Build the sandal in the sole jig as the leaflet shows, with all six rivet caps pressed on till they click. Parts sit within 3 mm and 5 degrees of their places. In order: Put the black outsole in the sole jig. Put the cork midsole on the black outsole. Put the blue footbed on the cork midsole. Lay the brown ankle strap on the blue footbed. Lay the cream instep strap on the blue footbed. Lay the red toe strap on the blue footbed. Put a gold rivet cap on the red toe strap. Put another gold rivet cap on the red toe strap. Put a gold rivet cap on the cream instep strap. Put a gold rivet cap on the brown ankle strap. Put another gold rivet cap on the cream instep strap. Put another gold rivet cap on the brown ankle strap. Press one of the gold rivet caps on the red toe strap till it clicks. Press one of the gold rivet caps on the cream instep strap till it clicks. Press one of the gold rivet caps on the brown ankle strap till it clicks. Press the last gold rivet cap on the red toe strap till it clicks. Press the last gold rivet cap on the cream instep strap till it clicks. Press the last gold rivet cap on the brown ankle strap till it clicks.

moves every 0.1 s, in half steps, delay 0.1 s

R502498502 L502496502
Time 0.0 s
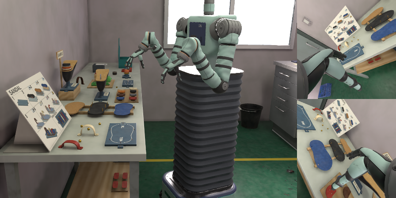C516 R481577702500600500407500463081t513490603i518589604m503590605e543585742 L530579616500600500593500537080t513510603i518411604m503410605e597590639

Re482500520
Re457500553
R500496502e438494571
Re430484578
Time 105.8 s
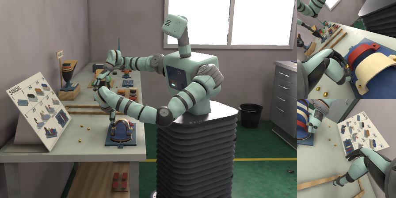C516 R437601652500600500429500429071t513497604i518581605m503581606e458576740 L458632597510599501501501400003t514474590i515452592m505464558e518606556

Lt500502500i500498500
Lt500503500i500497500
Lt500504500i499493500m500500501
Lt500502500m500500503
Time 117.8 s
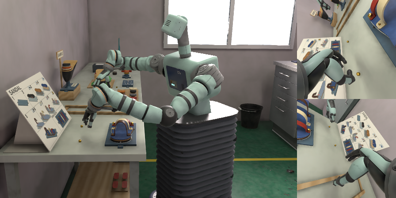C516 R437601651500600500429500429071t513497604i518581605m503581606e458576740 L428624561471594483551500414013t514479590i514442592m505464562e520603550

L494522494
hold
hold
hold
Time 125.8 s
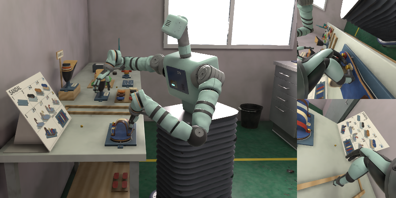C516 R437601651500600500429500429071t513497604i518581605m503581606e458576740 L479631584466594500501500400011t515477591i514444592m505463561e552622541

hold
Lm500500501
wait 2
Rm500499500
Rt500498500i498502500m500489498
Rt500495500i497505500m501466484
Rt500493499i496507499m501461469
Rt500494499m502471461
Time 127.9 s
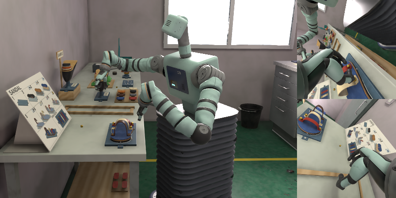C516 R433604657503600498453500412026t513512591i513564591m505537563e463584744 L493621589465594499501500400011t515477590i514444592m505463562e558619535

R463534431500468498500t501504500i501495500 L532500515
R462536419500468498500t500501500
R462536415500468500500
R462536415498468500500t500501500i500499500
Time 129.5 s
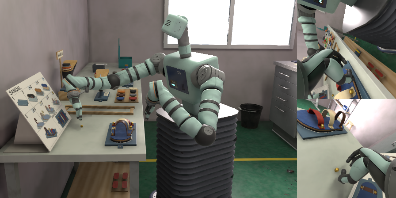C516 R415628604510600503530500405014t514520590i514558591m505537562e450594678 L498621592466594500501500400011t515477590i514444592m505463562e560619535

hold
hold
R502496502
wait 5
R502496504 L500498504
hold
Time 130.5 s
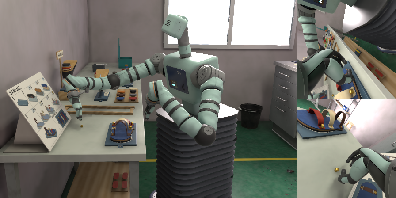C516 R415628605509600503530500405014t514520590i514558591m505537562e450594678 L498622592466594500501500400011t515477590i514444592m505463562e560619535

hold
hold
R504514504
R504530504
R502534504502502498500
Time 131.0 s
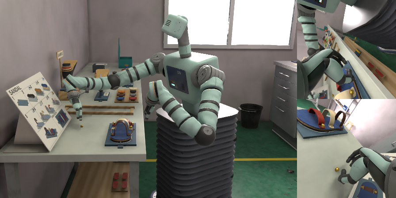C516 R415632605509600503530500405014t514520590i514558591m505537562e450596678 L498622592466594500501500400011t515477590i514444592m505463562e560619535

R502532504
R506528504500500500500
R506522504
R504512502
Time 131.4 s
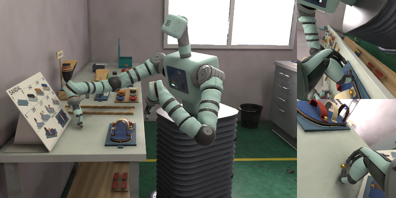C516 R415638605510599503529500404014t514520590i514558591m505537562e452599678 L498622592466594500501500400011t515477590i514444592m505463562e560619535

hold
Rt501501500
Rt501502501i500498501
Rt501505501i500496501
Ri500495500
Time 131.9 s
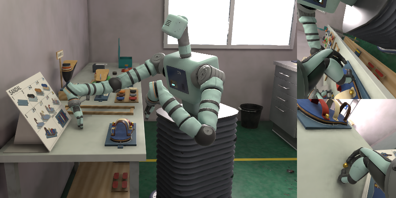C516 R415639605510599503529500404011t515522591i514556592m505537562e452599678 L498622592466594500501500400011t515477590i514444592m505463562e560619535

Rt500504500i500495500
Ri501495500
Ri501495500
Rt500502500i501495500
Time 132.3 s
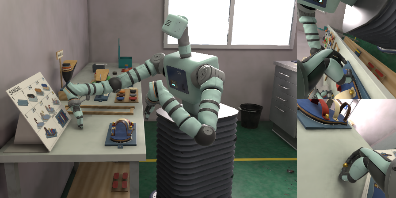C516 R415639605510599503529500404004t515526590i515550592m505537562e452599678 L498622592466594500501500400011t515477590i514444592m505463562e560619535

Rt500502500i500495500
Rt500500499i500499499m500500499
Rm500500498
Rt500503499i500497499m500500497
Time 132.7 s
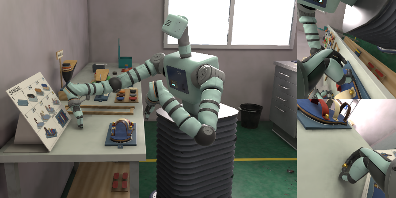C516 R415639605510599503529500404004t515526590i515548592m505537562e452599678 L498622592466594500501500400011t515477590i514444592m505463562e560619535

hold
R502496502m500500497
R502488502
R502478502
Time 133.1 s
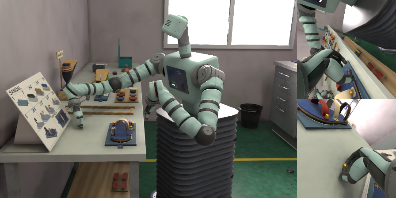C516 R415639605510599503529500404003t514527590i515548592m505537558e452599678 L498622592466594500501500400011t515477590i514444592m505463562e560619535

R502462502
R504450502
R504450502
R502458502
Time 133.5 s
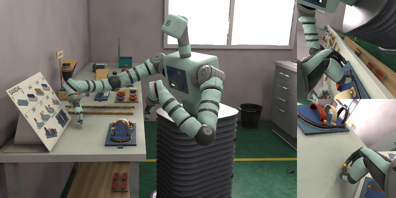C516 R415631605510599503529500404003t514527590i515548592m505537558e450595679 L498622592466594500501500400011t515477590i514444592m505463562e560619535

R502474502
R502490502
hold
hold
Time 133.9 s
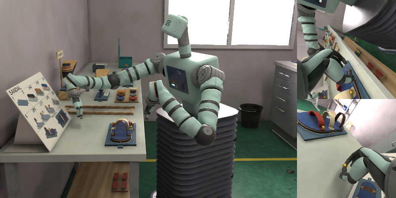C516 R415627605510599503529500404003t514527590i515548592m505537558e449594679 L498622592466594500501500400011t515477590i514444592m505463562e560619535

hold
R520496488500502500500
R537494471500506500500
R553492453500510500500
R567490441500512500500
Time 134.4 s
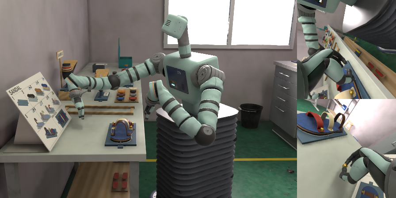C516 R420627601510599503526500404003t514527590i515548592m505537558e451596678 L498622592466594500501500400011t515477590i514444592m505463562e560619535

R575488434498514502500
R579488432498514500500
R579490432498514500500
R579490430500514500500
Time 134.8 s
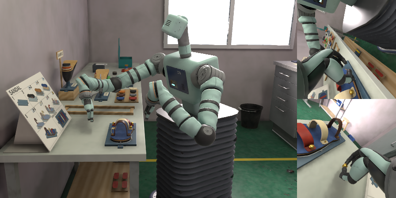C516 R439625584510600502515500401003t514527590i515548592m505537558e453598672 L498622592466594500501500400011t515477590i514444592m505463562e560619535

R579490430500514500500
R575490434498514500500
R571494438498512500500
R561502449498510500500
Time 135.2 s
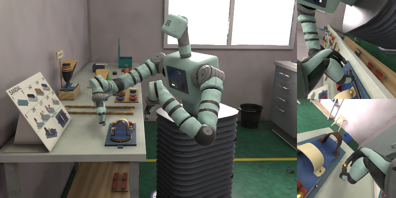C516 R455624568510600501504501400003t514527590i515548592m505537558e458598661 L498622592466594500501500400011t515477590i514444592m505463562e560619535

R539516467498506500500
R518526488
R506518500
hold
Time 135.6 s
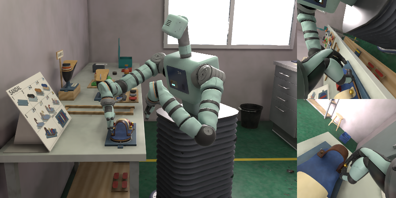C516 R460628563510600500502500400003t514527590i515548592m505537558e461600658 L498622592466594500501500400011t515477590i514444592m505463562e560619535

R500496502500502500500
R500496502
hold
hold
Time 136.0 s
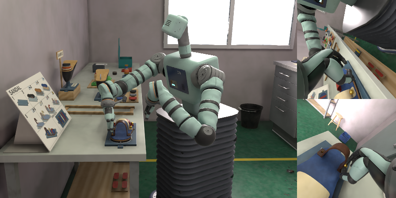C516 R460628563510599500501500400003t514527590i515548592m505537558e461600658 L498622592466594500501500400011t515477590i514444592m505463562e560619535

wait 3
R500496504
hold
hold
R498502504
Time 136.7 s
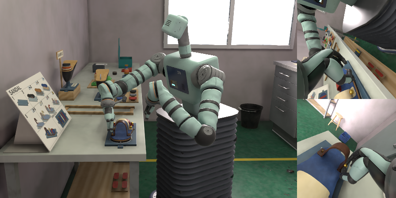C516 R460628564510599500501500400003t514527590i515548592m505537558e461600658 L498622592466594500501500400011t515477590i514444592m505463562e560619535

R496508504
R498512502
R502510502
R502504502
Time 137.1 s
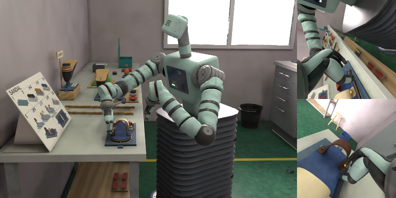C516 R459631564510599500501500400003t514527590i515548592m505537558e461601658 L498622592466594500501500400011t515477590i514444592m505463562e560619535

Rt501501500
Ri500499500
Rt500499500i500501500
Ri500502500
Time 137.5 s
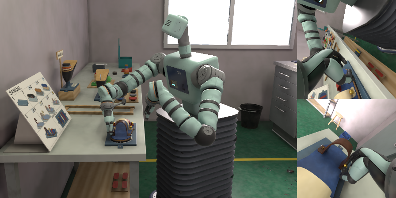C516 R459631564510600500501500400004t515526591i515548593m505537558e461601658 L498622592466594500501500400011t515477590i514444592m505463562e560619535

R502498504t500498500i500502500
Rt500497500i500503500
Rt499494501i499507500m500500501
Rt499497500i499506499m500500503
